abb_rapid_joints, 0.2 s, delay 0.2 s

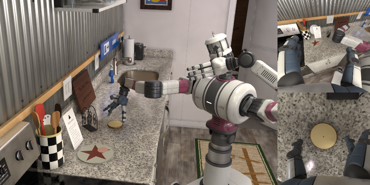R joints 102 -9 -81 112 -73 89 157, 466 -515 974, 39 6 -92, 15 -99 0, 120, tips 0 -71 146, 23 101 131, 0 67 149, -23 101 131. L joints 138 61 101 120 124 50 -81, 403 82 1423, 44 -83 -35, -89 -44 -7, 126, tips 0 76 145, 23 -74 147, 0 -74 147, -23 -74 147. Torso joints 219. Camera 1446 1021 1819, -56 -75 -35, -80 59 3
T_ROB_R: MoveAbsJ [102.1,-8.9,-80.8,112.0,-72.7,88.8,156.9], vmax, fine, tool0;
T_ROB_R: g_MoveTo 120.4;
T_ROB_R: Set_thumb [0.0,-70.9,146.5];
T_ROB_R: Set_index [23.0,100.9,130.7];
T_ROB_R: Set_middle [0.0,67.2,148.7];
T_ROB_R: Set_ring [-23.0,100.9,130.7];
T_ROB_L: MoveAbsJ [138.1,61.1,100.8,119.9,123.8,49.7,-81.4], vmax, fine, tool0;
T_ROB_L: g_MoveTo 126.1;
T_ROB_L: Set_thumb [0.0,75.8,144.9];
T_ROB_L: Set_index [23.0,-74.1,146.5];
T_ROB_L: Set_middle [0.0,-74.1,146.5];
T_ROB_L: Set_ring [-23.0,-74.1,146.5];
Set_torso [218.9];

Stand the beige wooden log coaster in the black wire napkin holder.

T_ROB_R: MoveAbsJ [100.1,-8.7,-77.9,111.0,-69.7,86.4,156.6], vmax, fine, tool0;
T_ROB_R: g_MoveTo 98.8;
T_ROB_R: Set_thumb [0.0,-65.1,147.3];
T_ROB_R: Set_index [23.0,101.6,130.3];
T_ROB_R: Set_middle [0.0,59.5,149.4];
T_ROB_R: Set_ring [-23.0,101.6,130.3];
